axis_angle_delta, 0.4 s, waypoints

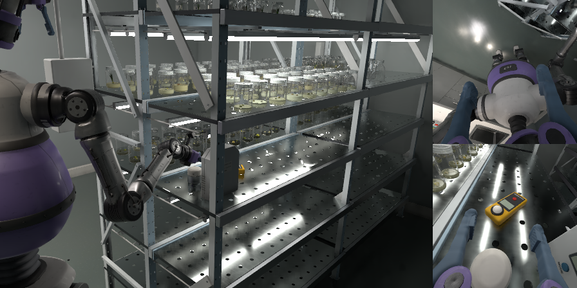R 447 -608 426, 64 -64 -42, -74 -67 -10, 90. L 307 -17 931, 0 0 -100, 0 -100 0, 100. Camera -983 -637 934, 96 -1 -29, 0 -100 2

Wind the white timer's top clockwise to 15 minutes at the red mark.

right position: -1.7 3.5 -1.6; rotation: 0.05 0.37 0.93 16.5
left position: 0.0 0.0 0.0
